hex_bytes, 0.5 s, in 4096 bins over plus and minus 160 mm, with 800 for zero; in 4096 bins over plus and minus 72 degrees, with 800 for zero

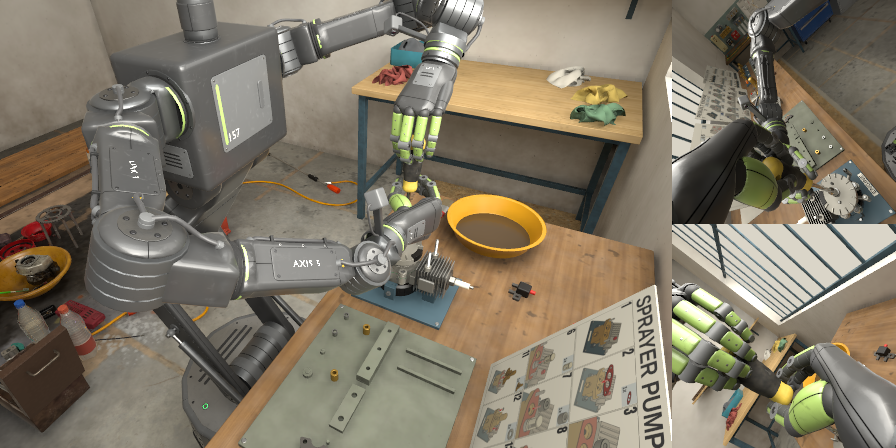R 122 402 651, -6 0 100, 100 1 6, 13, tips 19 31 124, 25 61 125, 5 57 124, -10 43 56, -22 41 51. L 117 332 654, 0 100 -1, 55 1 84, 15, tips 16 -36 123, 22 -62 124, 3 -71 126, -13 -64 122, -28 -64 109. Base. Camera 1476, -1 60 80, 100 2 0

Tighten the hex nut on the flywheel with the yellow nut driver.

800800800800800800CB486668D88283691E85E7ED86C817800800800800800800801804800800800800FFF8008008008007F48088008008008018017F3800800800800800800
